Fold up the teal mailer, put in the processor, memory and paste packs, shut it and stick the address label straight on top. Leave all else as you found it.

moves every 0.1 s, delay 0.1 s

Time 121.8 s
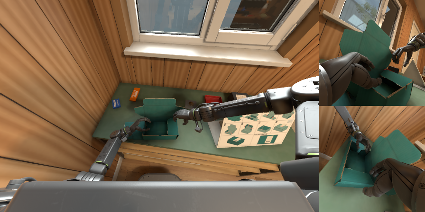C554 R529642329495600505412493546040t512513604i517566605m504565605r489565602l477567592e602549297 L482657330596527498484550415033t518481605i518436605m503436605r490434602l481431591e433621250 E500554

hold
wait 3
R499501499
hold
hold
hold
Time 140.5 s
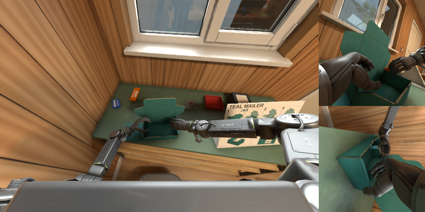C554 R527654332495580560400496496039t512514604i518565605m504565605r490565602l477567592e605569289 L481656329596528497483549415039t513486604i518435605m503435605r490434602l477432592e432621247 E500554

R503483498479514505500
R503485499480514505500
R502485500480514505500 Ll496503500
R503485500480515505500
R503485500480515505500
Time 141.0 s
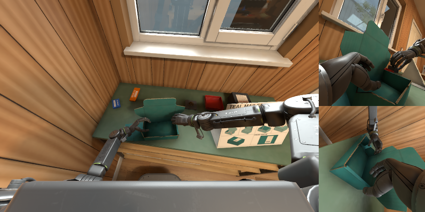C554 R528648331498593536402491516039t512514604i518565605m504565605r490565602l477567592e604558293 L481655329596528497483550415039t513486604i518435605m503435605r490434602l476433592e432621247 E500554

R503486500480515505500
R502486500480515505500
R502487500481514505500
R502491500487510503500
hold
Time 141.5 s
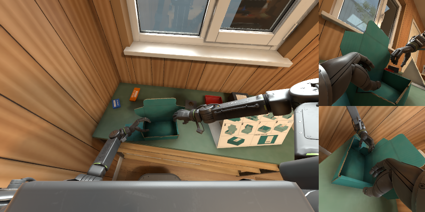C554 R529643330496599513407492536039t512514604i518565605m504565605r490565602l477567592e602550297 L481655329596528497483550415039t513486604i518435605m503435605r490434602l476433592e432621247 E500554

hold
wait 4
R499499499
hold
R499499498 Ll496502501
hold
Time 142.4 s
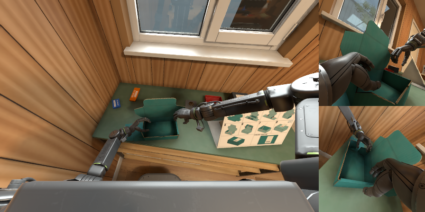C554 R530642330495600507409493541039t512514604i518565605m504565605r490565602l477567592e601547297 L481655329596529497483550415039t513486604i518435605m503435605r490434602l476433592e432621247 E500554

hold
hold
R489503498499507501500e498511501
R479506496499515502500e498523500
R471509494499521503500e497534499
